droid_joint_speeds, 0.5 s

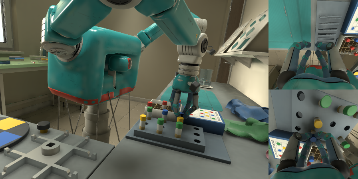R joints 109 48 -100 106 107 -68 -84, 435 -127 71, -1 0 -100, -92 38 1, 16, tips 0 -14 123, 14 0 124, 0 15 123, -14 0 124. L joints 135 63 -117 116 -53 68 24, 395 193 177, -2 -1 -100, 81 -59 -1, 21, tips 0 17 123, 17 0 123, 0 -17 123, -17 0 123. Torso joints 339. Base. Camera 508 -655 250, -42 88 -22, 89 44 8

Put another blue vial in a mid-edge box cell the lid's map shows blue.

[0.05, 0.03, 0.05, -0.01, 0.06, -0.07, -0.03, 1.00, 0.000, 0.023, -0.013, -0.035, 0.000, -0.024, 0.000, -0.035, -0.022, 0.034, 0.000, -0.024, 0.00, 0.00, 0.00, 0.00, 0.00, 0.00, 0.00, 0.83, 0.000, 0.000, 0.000, 0.000, 0.000, 0.000, 0.000, 0.000, 0.000, 0.000, 0.000, 0.000, 0.000, 0.000, 0.000, 0.000]
